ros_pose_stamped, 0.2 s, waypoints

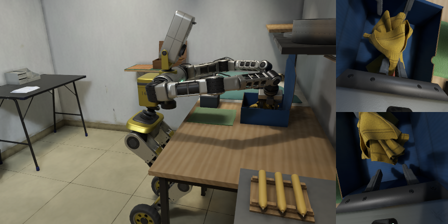R 585 17 835, -1 44 -90, 100 2 1, 56. L 557 145 840, 0 -51 -86, -100 -2 1, 15. Base. Camera 526 -1364 1307, -32 88 -34, 94 33 -4
right_pose: {position: {x: 0.5848, y: 0.0168, z: 0.8347}, orientation: {x: -0.680, y: -0.698, z: -0.159, w: 0.159}}
right_gripper: {position: 0.0564}
left_pose: {position: {x: 0.5572, y: 0.1445, z: 0.8402}, orientation: {x: 0.691, y: -0.673, z: 0.186, w: 0.188}}
left_gripper: {position: 0.0152}
base: {forward: 0.0000, left: 0.0000, turn_left: 0.000}

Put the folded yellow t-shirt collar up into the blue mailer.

right_pose: {position: {x: 0.5848, y: 0.0242, z: 0.8245}, orientation: {x: -0.677, y: -0.701, z: -0.161, w: 0.156}}
left_pose: {position: {x: 0.5572, y: 0.1445, z: 0.8404}, orientation: {x: 0.691, y: -0.672, z: 0.186, w: 0.188}}
left_gripper: {position: 0.0085}
base: {forward: -0.0002, left: 0.0000, turn_left: 0.000}
